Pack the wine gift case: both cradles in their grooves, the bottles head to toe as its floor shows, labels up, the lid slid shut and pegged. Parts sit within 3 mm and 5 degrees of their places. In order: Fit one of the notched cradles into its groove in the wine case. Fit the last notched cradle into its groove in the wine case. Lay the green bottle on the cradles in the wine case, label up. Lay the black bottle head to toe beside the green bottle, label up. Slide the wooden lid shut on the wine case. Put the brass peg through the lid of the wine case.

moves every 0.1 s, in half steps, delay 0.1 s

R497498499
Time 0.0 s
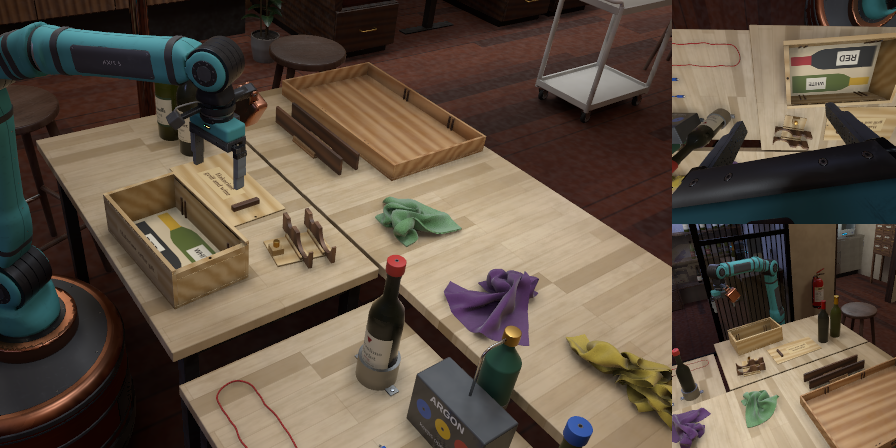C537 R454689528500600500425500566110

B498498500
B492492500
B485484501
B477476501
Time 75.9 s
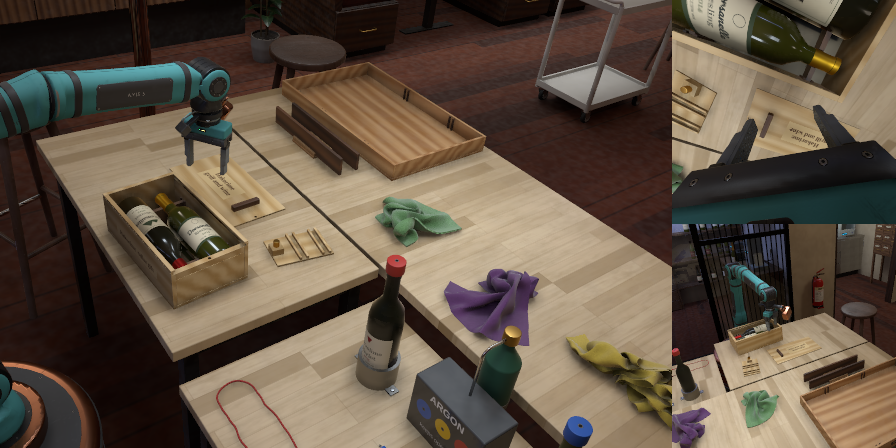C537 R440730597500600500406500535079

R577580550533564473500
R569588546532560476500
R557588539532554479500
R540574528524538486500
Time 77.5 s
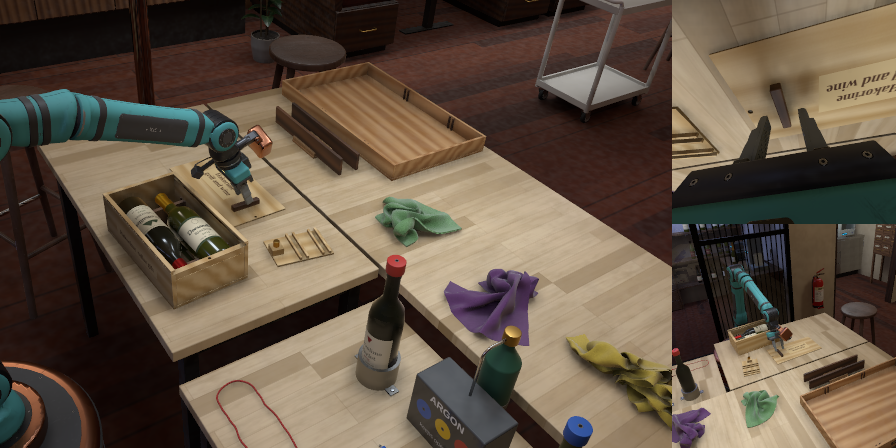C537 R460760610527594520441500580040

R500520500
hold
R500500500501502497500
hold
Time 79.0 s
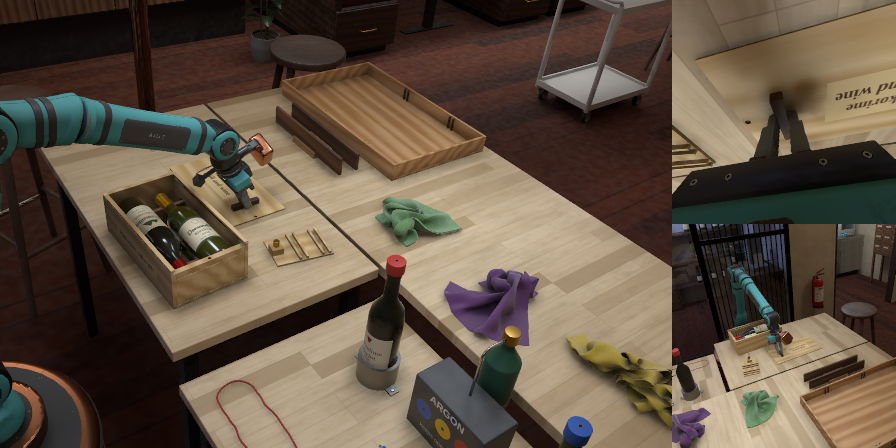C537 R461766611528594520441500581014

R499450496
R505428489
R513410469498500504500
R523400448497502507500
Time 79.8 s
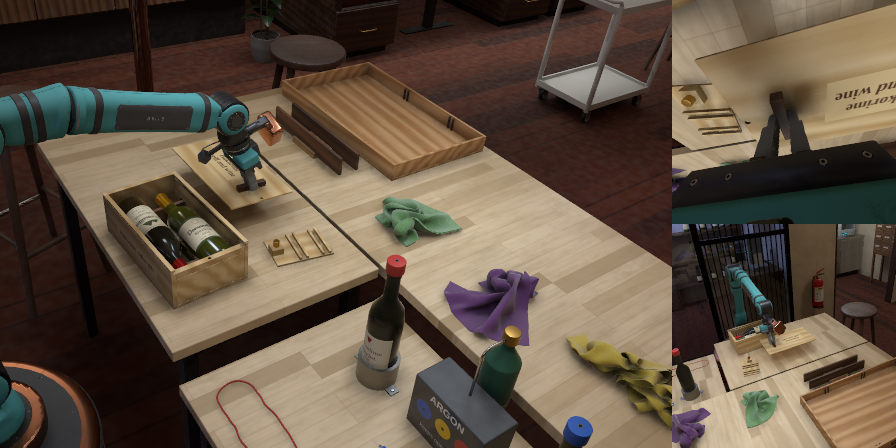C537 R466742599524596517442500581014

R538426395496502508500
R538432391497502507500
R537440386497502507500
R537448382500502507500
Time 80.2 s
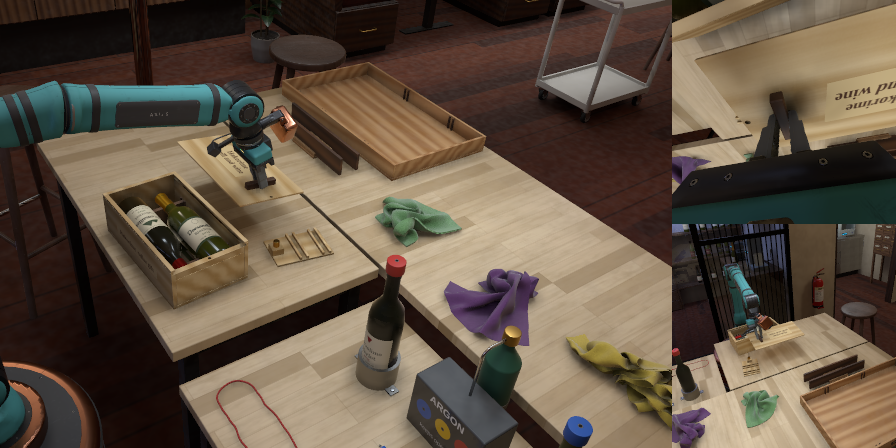C537 R473729582520597514442500582014

R534454379500500507500
R533462377
R532468375501500504500
R532474375
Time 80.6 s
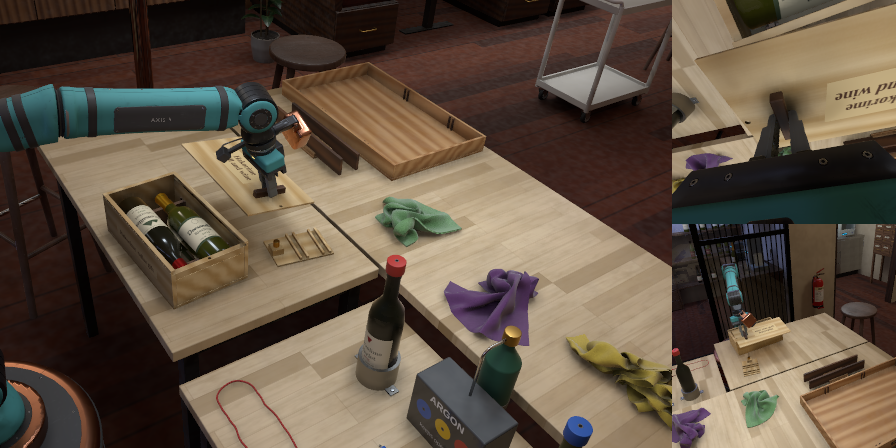C537 R480720558516598514442497582014

R531482374502502503500
R528490373503500501500
R526496370503500501500
R524502371503500498500
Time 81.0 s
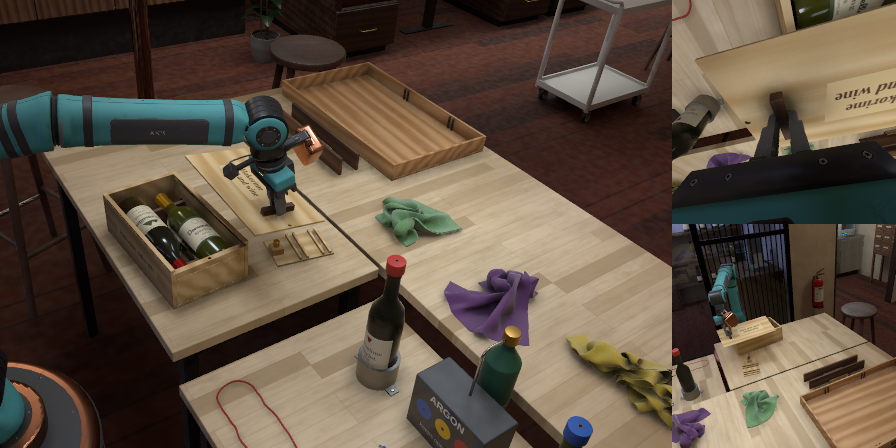C537 R485718538514598515443496582014

R523508372
R523514372505502497500
R520520371504500495500
R518526372504500495500
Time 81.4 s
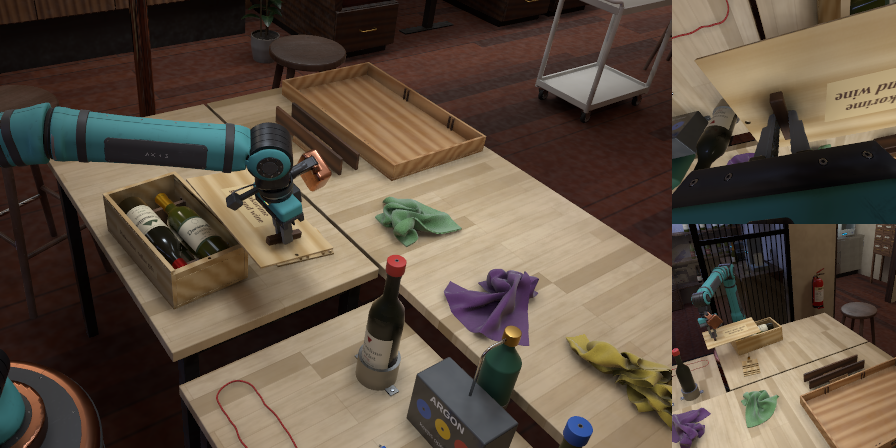C537 R490719516515597517442494582014

R515532375503500493500
R513536376503502493500
R512542377502502492500
R508548379502502489500
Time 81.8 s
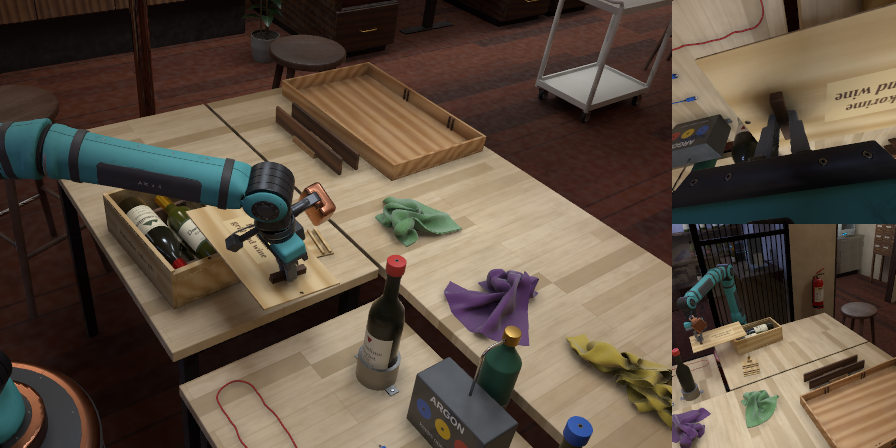C537 R493725493519596520442495581014

R506554386501502487500
R502554398499502488500
R493544432499502491500
R485532467
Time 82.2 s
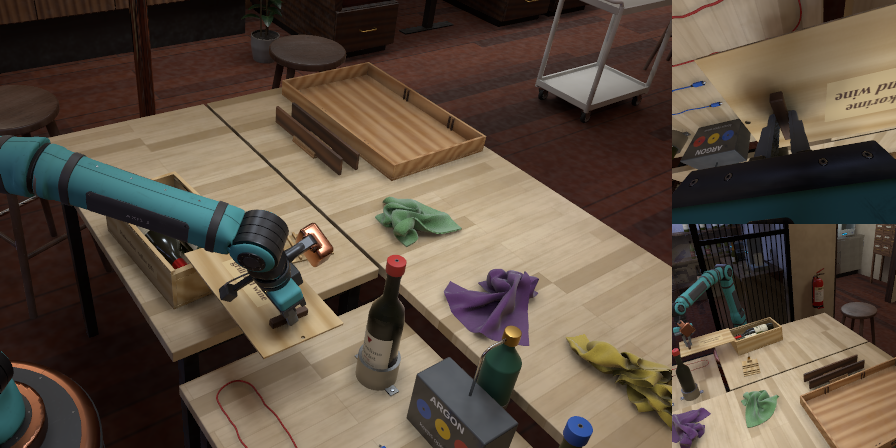C537 R495734473526594520443498582014

R482516495501500497500
R486506504
R492500506
hold
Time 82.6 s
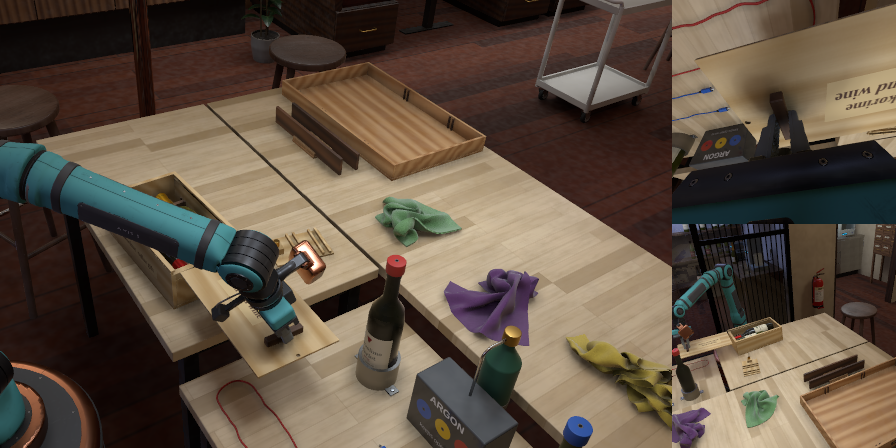C537 R493739469528594520443500582014

R497496502
hold
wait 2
R492498506
R487498509
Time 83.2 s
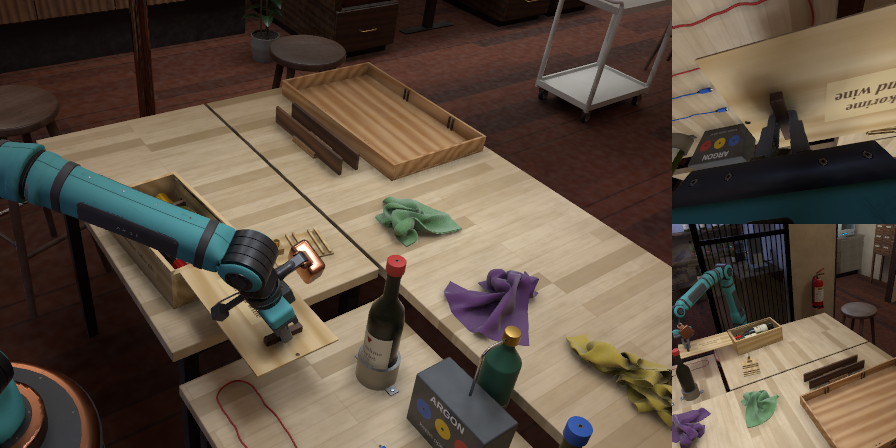C537 R492739470528594520443500582014

R483500514
R483502514
R485508510
R485508503
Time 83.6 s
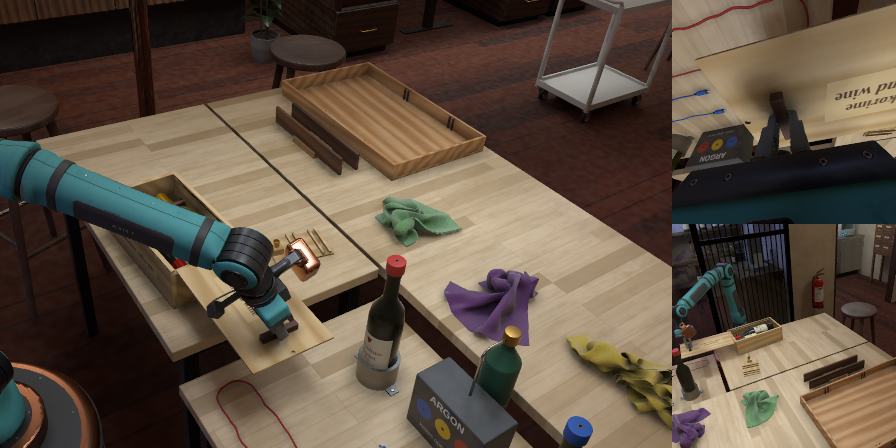C537 R490740472528594520443500582014

R483506499
R483502499501498502500
R489498509500494500500
R497496521500490500500
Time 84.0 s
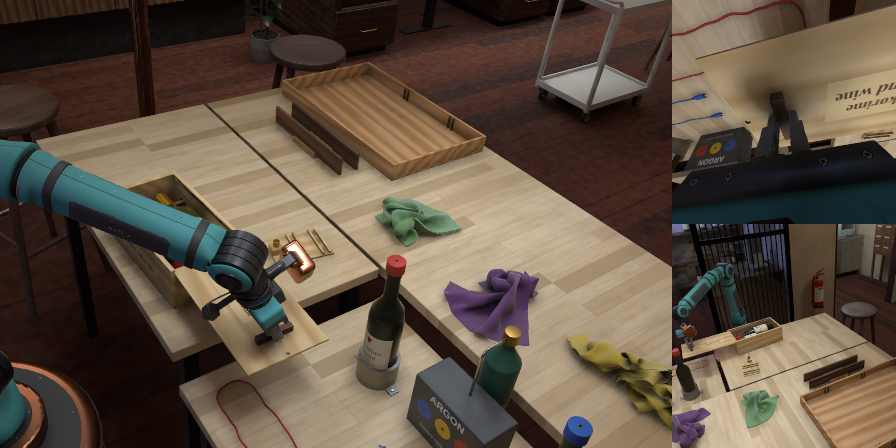C537 R488742472528594520443499582014

R499494532500490500500
R499492534500490500500
R495492532
R492492524
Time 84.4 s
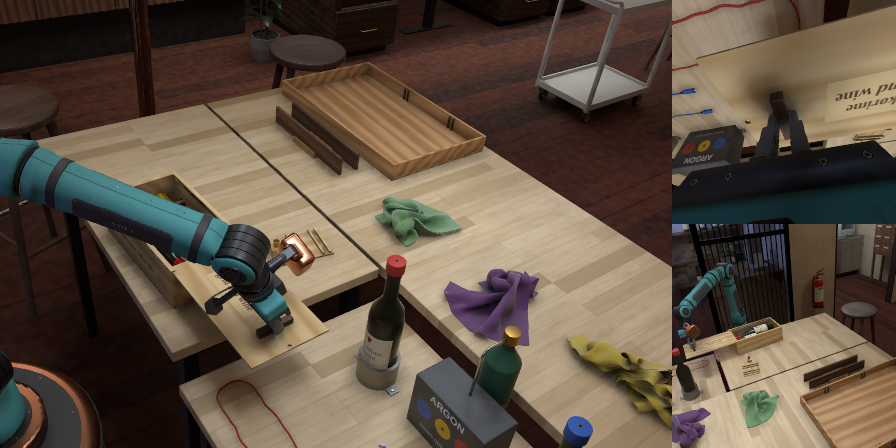C537 R488741477527594521438500579015

R491494516
hold
R497496502
hold
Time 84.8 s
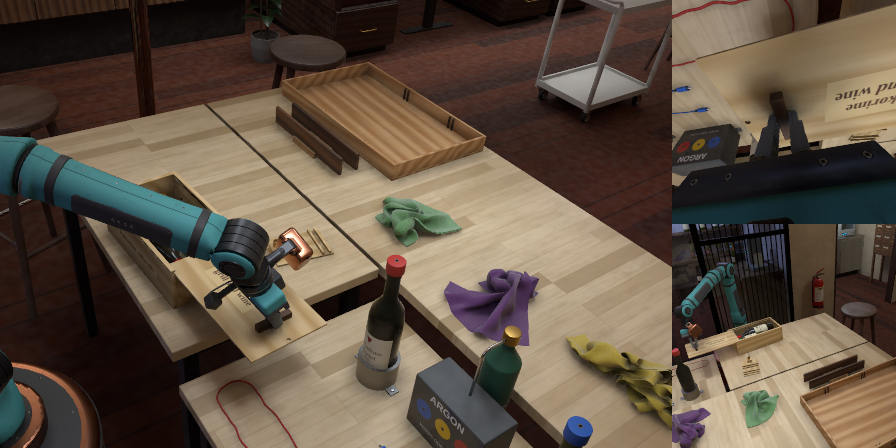C537 R487741480526594522438499578014

hold
R491496508
R483496518
R467494537
R453494553
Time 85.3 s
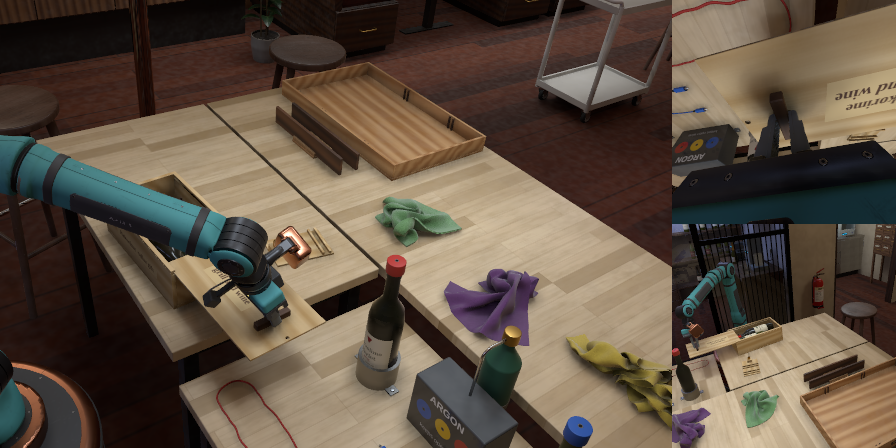C537 R486741482527594522438500578014

R439496572
R430496583
R426496588
R425496589
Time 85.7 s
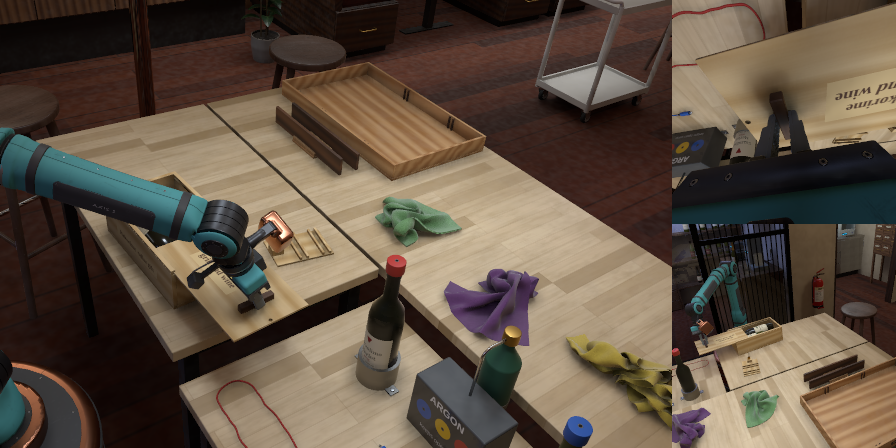C537 R476741494527594521438500578015

R426496588
R425498589
R425496589
R425496589
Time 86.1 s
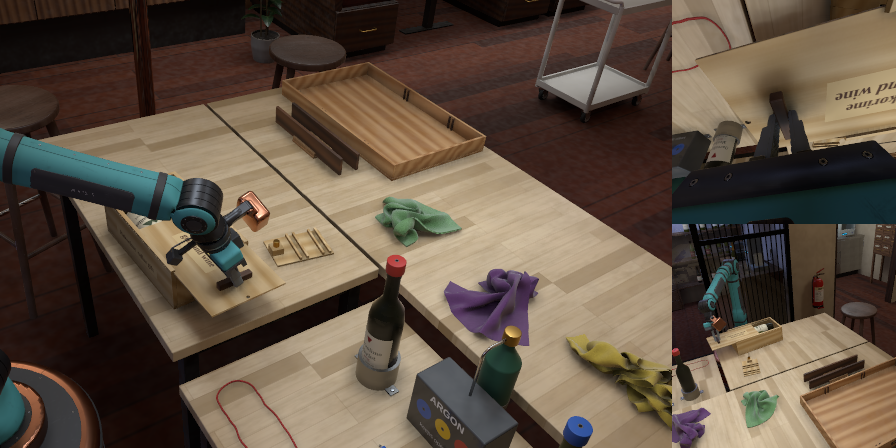C537 R464741510527594521438500578015

R425496589
R426496588
R430498583
R437496575
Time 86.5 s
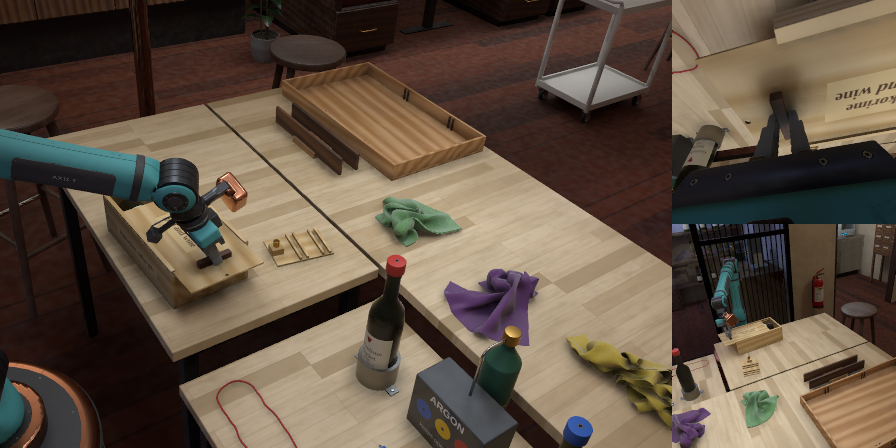C537 R451741526527594521438500578015

R451496559
R464496543
R476498528
R482498517
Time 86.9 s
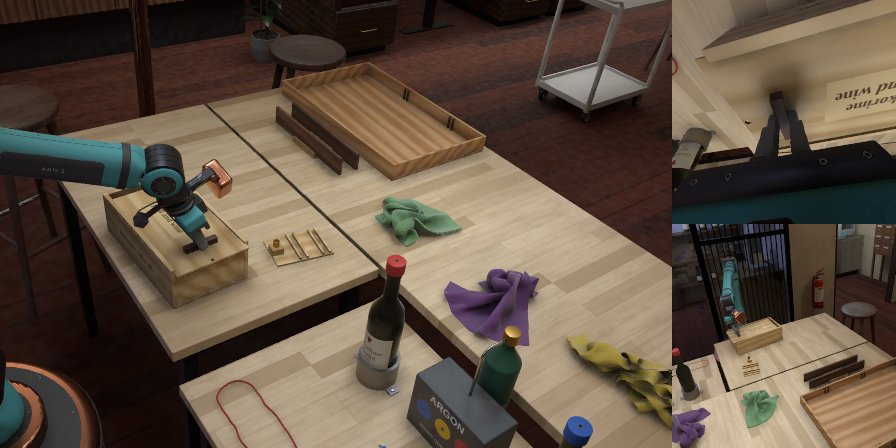C537 R443741536527594521438500578014

R486496512
R489496509
hold
hold
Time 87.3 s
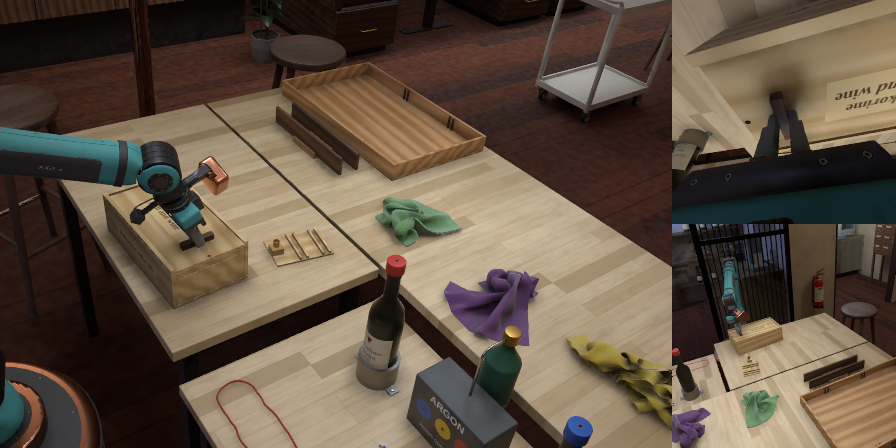C537 R441741538527594522438500578014

hold
R497498499500500500521
R497496499
R496488498
R496474498
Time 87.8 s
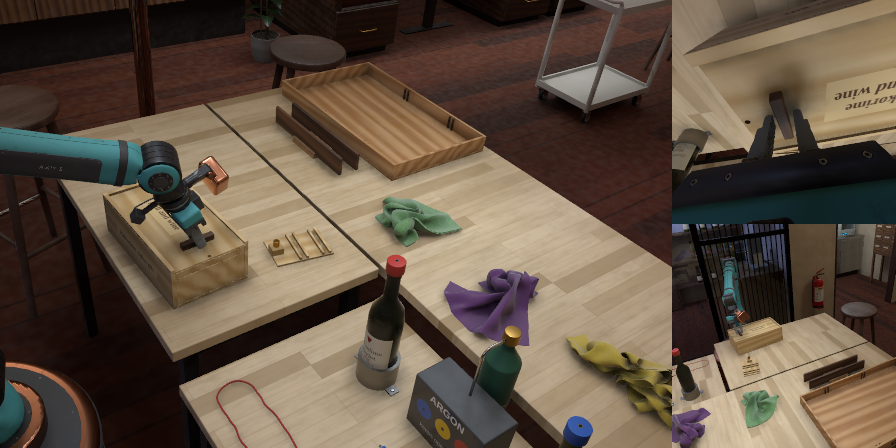C537 R441741538527594521438500578035

R498454497
R507440500500504500500
R539444515498520501500
R571460534497538502500
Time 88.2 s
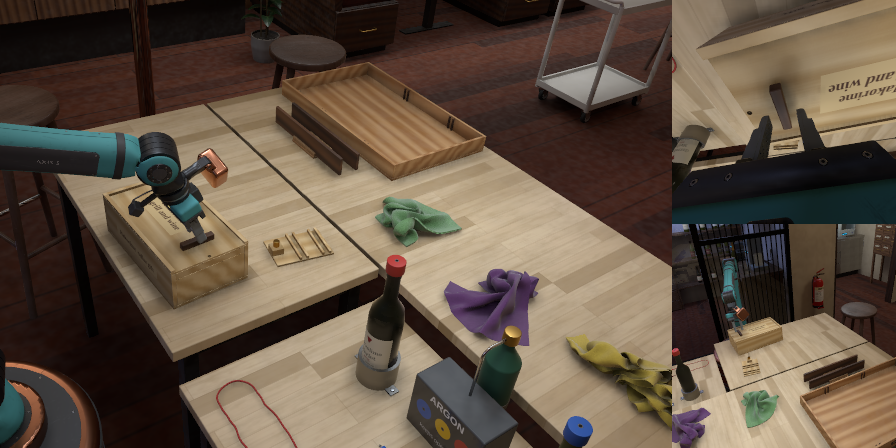C537 R441734538527594521438500578035

R598482553497552502500
R605498564496558501500
R603512568498562497500
R599526573497562492500
